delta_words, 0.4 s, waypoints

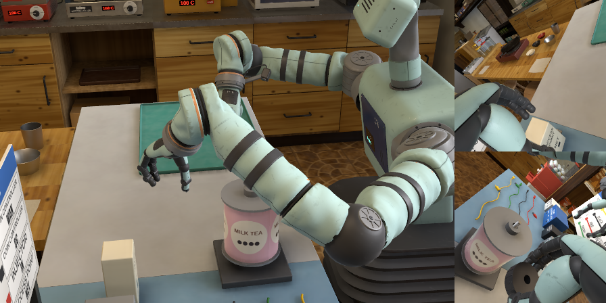R 5 532 1068, 0 100 1, -15 1 -99, 36, tips 13 14 104, 19 63 105, 4 63 105. L -109 496 836, 8 99 15, 89 0 -46, 50, tips 13 -8 105, 18 -71 106, 4 -70 106. Base. Camera 776, -1 46 89, 100 1 0

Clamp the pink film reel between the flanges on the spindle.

R right 30 up 6 near 88 ccw 16 close 15t501521495i499486497m500492498 L right 0 open 1t500500500i500500500m500500500
